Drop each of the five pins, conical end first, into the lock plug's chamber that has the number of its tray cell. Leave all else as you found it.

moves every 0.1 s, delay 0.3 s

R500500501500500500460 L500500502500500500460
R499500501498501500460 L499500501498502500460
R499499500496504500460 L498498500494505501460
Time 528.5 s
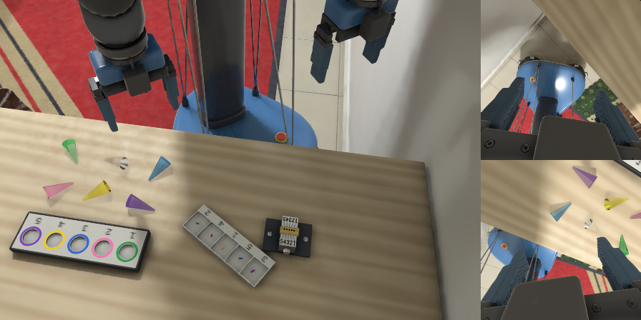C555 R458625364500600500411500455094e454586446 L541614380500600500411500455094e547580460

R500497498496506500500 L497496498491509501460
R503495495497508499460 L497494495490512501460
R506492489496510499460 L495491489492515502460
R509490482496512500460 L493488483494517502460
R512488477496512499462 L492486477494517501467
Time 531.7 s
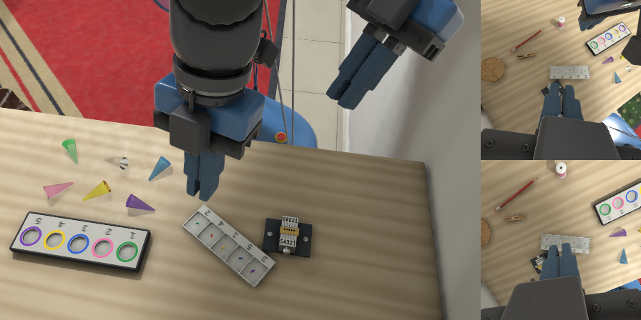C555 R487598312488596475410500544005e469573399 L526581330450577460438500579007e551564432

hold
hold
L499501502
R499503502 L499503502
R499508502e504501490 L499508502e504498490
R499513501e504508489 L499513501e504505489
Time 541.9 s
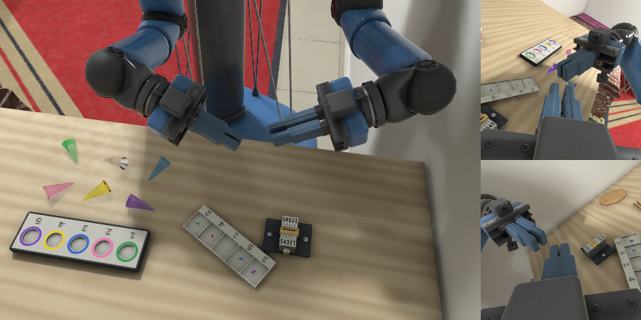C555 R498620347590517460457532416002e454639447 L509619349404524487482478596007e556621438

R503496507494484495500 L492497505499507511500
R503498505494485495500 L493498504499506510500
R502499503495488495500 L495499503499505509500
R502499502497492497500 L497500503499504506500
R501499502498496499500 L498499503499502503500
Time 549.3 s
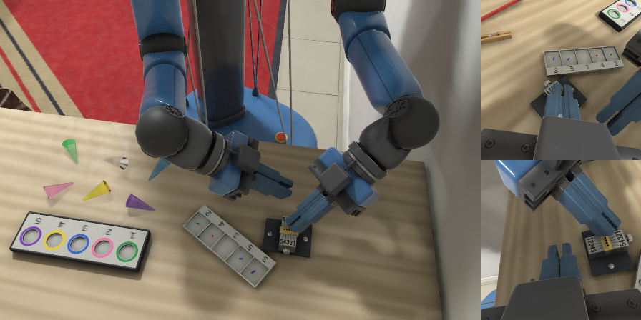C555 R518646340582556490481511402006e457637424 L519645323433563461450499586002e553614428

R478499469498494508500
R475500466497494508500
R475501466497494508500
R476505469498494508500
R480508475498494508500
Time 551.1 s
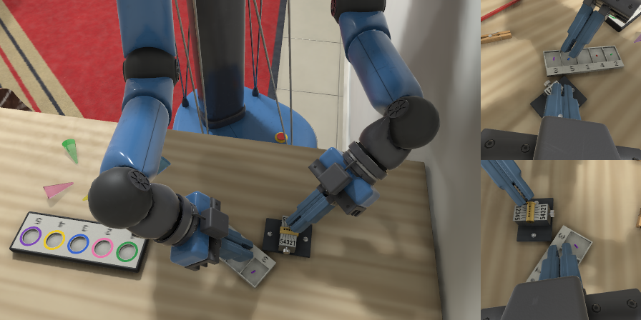C555 R501650314566575500500500400006e456625394 L519645323433563461450499586002e553614428

R500504502 L499501502
R501509502 L498502502
R501509501 L498503502
R500507501 L499503502
R499506501 L500502502
R499505501 L500502502
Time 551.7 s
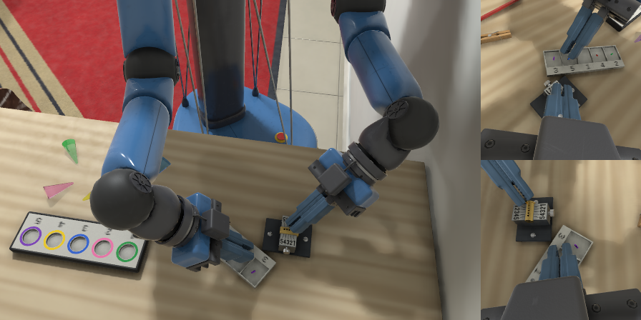C555 R501652314566575501501500400006e456625395 L518646323433563461450499586002e553614428

R499503501 L499503502
R499503502 L499503502
hold
hold
hold
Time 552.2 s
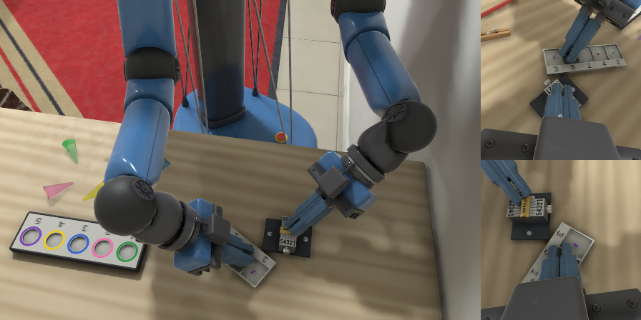C555 R501655314566575500501500400006e456625395 L518647322432563461450499586002e553614428

L500501503
hold
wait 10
L500501501
hold
hold
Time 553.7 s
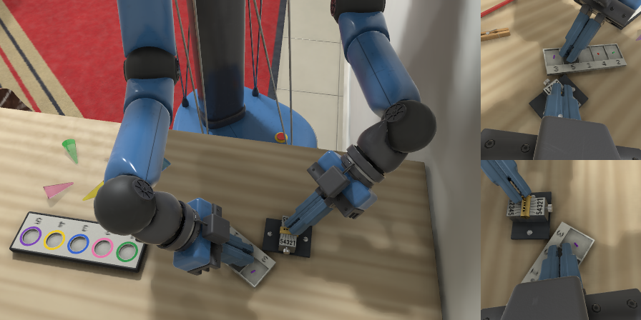C555 R501655314566575500500500400006e456625395 L518647323432562461450500586002e553614429

hold
hold
L501501502
hold
hold
hold
hold
L500500502500500500500
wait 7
R500501501500501500497 L499500502500500500510
L499500502500500500507
hold
hold
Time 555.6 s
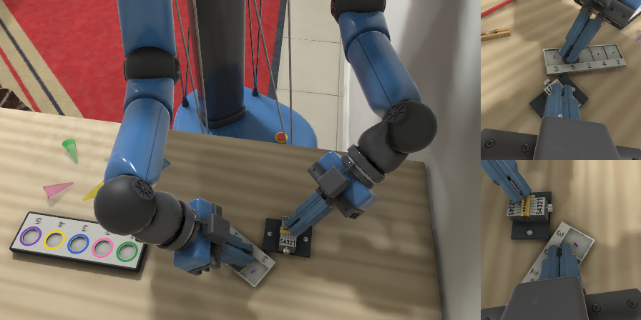C555 R501655314566575500500500400006e456626396 L518647323432562461450499587002e553614428

L500500502
hold
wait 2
R500498501 L500497502
R500493501 L500493502
R500488502500499496500 L497488501499502503500
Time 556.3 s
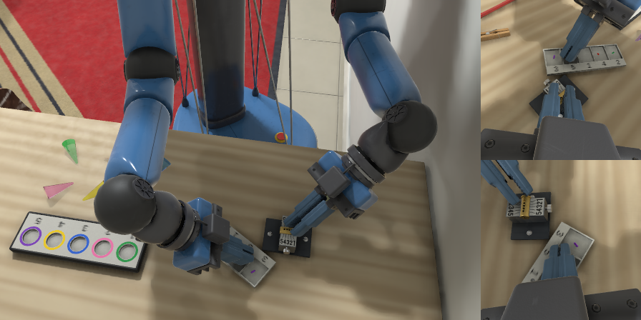C555 R501655314566575500500500400002e456626396 L518647323432562461450499587009e553614428

R500485506502499491500 L492482502498504508500
R500479512503499486500 L484472503498506513500
R500472518503499483500 L476462504498507517500
R502467524503498481500 L474459508497508518500
R504466528504498481500 L477462514497508517500
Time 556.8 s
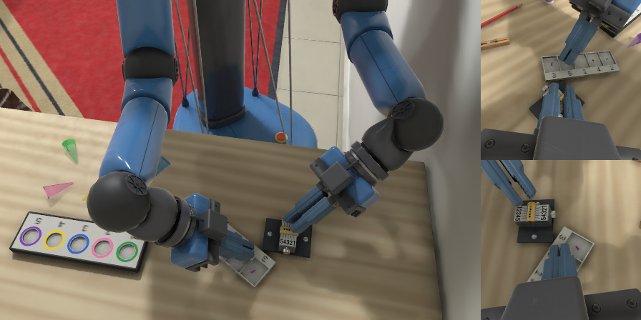C555 R501649316572569502501502400002e454626396 L516641323426556463453497588009e554612427

R506465530504498481500 L486468519497508517500
R506466531504498481500 L495477524497508518500
R507470530504498481500 L505487528497507518500
R508474528504498482500 L511495530497507518500
R508480521504498483500 L511500526497507517500
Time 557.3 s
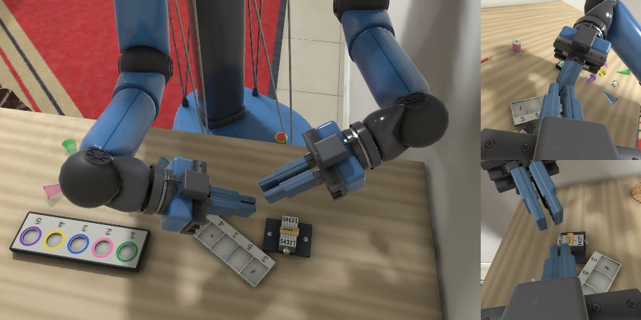C555 R503631329591540508505508400002e452631405 L506621328407527473469489595009e554613427

R507487515503498484500 L509503520497507515500
R505494508503499488500 L504503512498505511500
R503498504502499492500 L500501507499503507500
L498500504
L498500503500501501500
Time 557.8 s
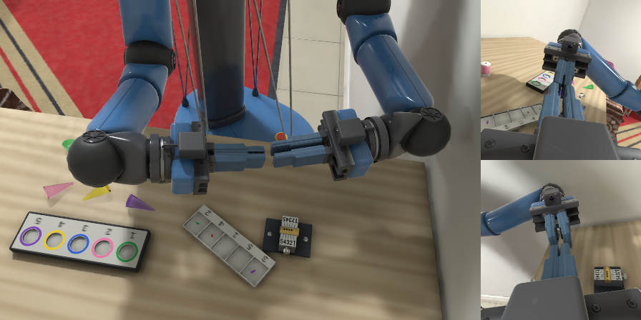C555 R507620340599510512511512401002e452634413 L511619340401496485485487598009e557616432

hold
hold
L496500502
L493501502
L493500502
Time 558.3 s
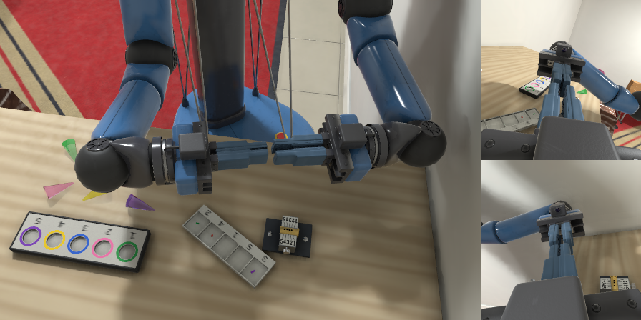C555 R508619341599505513513512402002e452634414 L510619341401491487488487598009e557616431

L495500502
L497500502
L498500503
L498499503499499500497
hold
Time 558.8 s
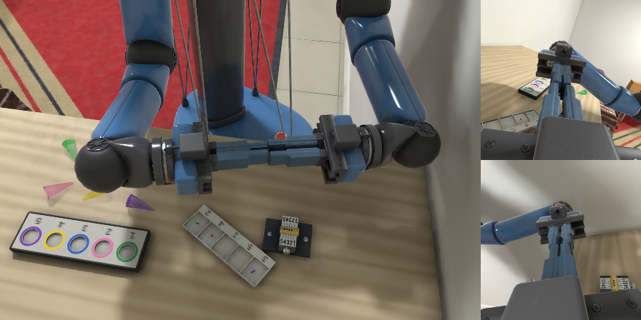C555 R508619341599505513512512402002e452634414 L508619341401491487488487598009e556616431

hold
hold
hold
L499500503500501500497
hold
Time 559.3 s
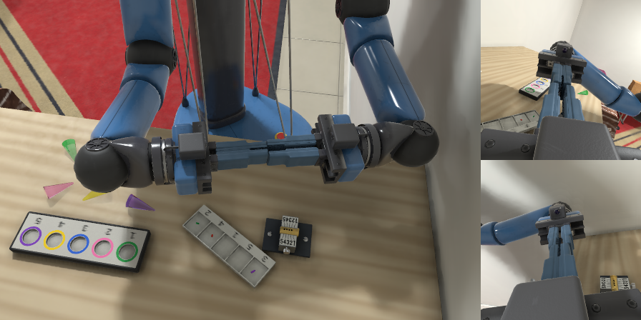C555 R508619341599505513512512402002e452634413 L508619341401491486487488598004e556616431

hold
hold
hold
L498500503500500500509
hold
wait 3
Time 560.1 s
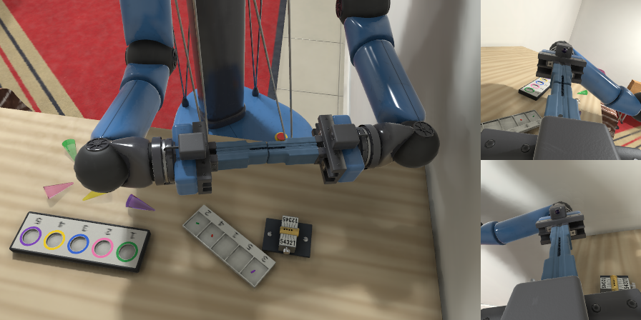C555 R508619341599505513513512402002e452634413 L508619341401491487488488598001e556616431

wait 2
R500500501500501499506
hold
R500500501500500500500
hold
L499499502
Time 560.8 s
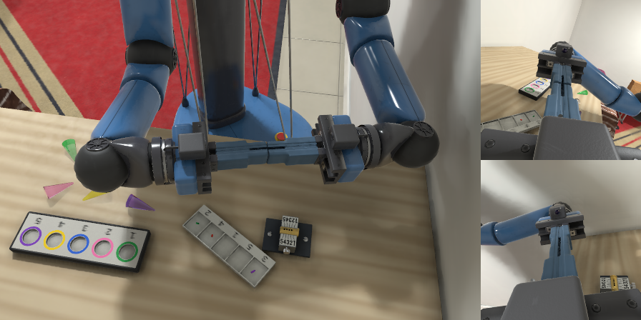C555 R508619341599505513512512402002e452634414 L508619341401491487488488598002e556616431

hold
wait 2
R498501502 L501500503
R496501502 L503500503500499499500
R496500501500501502500 L504501502501498496500
R496501501499501504500 L504501501501496492500
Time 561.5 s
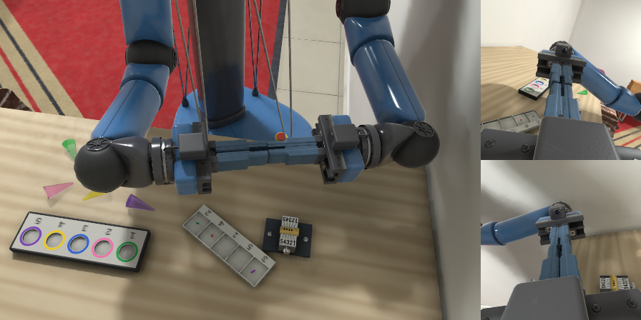C555 R508619341599505513512513402006e452634414 L508619341401491487488488599002e556616431

R497504502499502506500 L505503500502495488500
R499507504499503508500 L505506498503494485500
R501511506498503509500 L505508495503493484500
R503515507498502509500 L504510492502493484500
R505518508499502509500 L504513489502494484500
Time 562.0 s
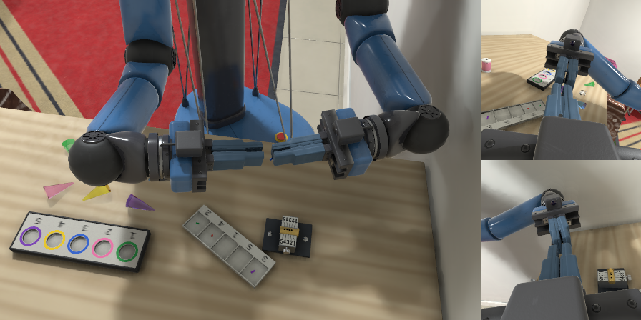C555 R506621341599514510508512401006e452635415 L511621340403509479478487597002e557619434

R507520509499503510500 L503516487503493484500
R509523510498504511500 L503519486503493484500
R510525511498504511500 L503521485502493484500
R512528512498504512500 L502523484502493484500
R513528512498504514500 L501526484503493484500
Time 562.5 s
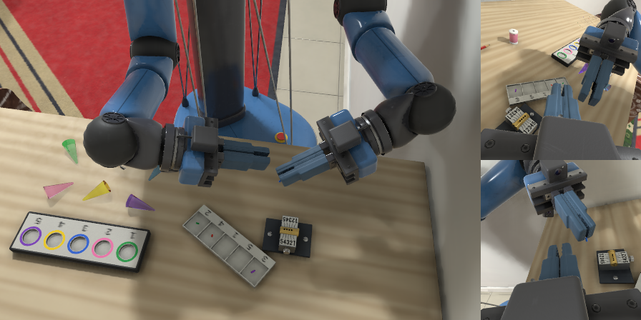C555 R510631345594533504500510400006e453637422 L513629332413538469463491592002e555618433

R511523510498504514500 L501525486502494486500
R508517508498504513500 L500523490501495489500
R505511506499503510500 L500517495501497493500
R502505503499502506500 L499510500501499496500
R500502501499501503500 L499505502
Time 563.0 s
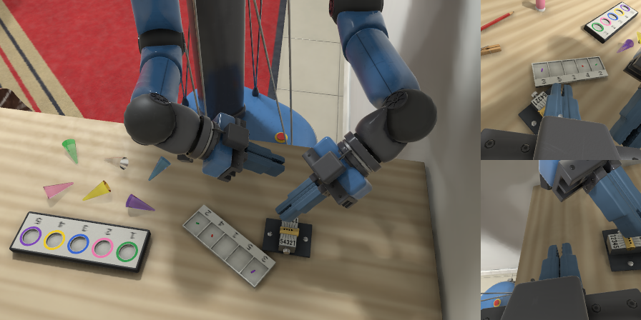C555 R516644350584555495491505401006e455638431 L514642324430560462451499587002e552614429

hold
L500500502
hold
hold
hold
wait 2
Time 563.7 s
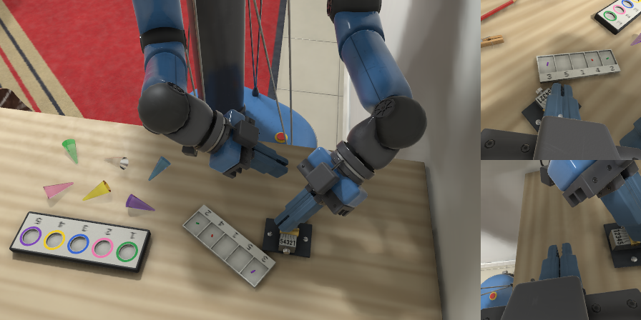C555 R517645351580560493489503401006e456638431 L514645323433563462450500587002e551614428

hold
L499499503
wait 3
R499500499500496502500 L502500503
R498500494499492505500 L505500504
R495500481498488507500 L511501507
R491500469497486509500 L515501509
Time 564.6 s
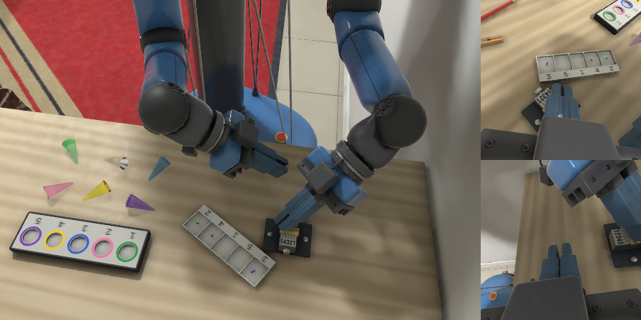C555 R517645350579561495491503400006e456638430 L514645323433563462450500587002e551614429

R488498459496486508500 L513501508
R487499455496487507500 L508501506
R486501453494489508500 L500501503500500500500
R486502453493490508500 L493501500
R487505458494488508500 L488501497
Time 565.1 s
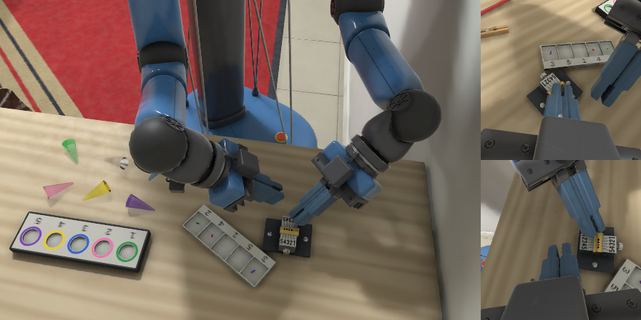C555 R512645332570571510516498401006e459630404 L521645326433563462450500587002e554616431

R489509465495487509500 L485501495
R492510478498488509500 L488500496
R496509490500489508500 L492500499
R499506498502492505500 L496499501
R499502502503495503500
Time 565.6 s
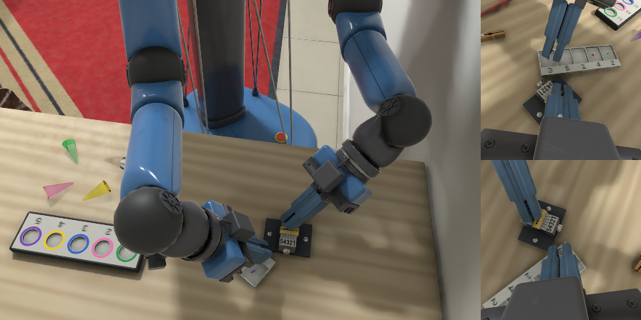C555 R506648311555582518539495408006e462614381 L515646324433563462450499587002e552615429

R499500503
hold
hold
R499504502500500500500 L500501502
R499508503 L500502502
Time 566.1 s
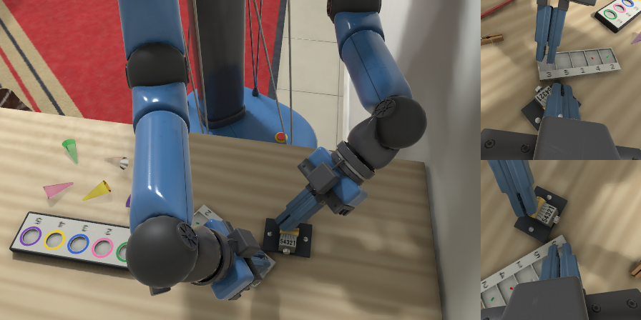C555 R506650310548584526547500412006e464609377 L515646323433563462450500587002e551614429

R499509503
R500507503 L499501501
R500505502 L499502502
R500504502
R499503502 L500501502
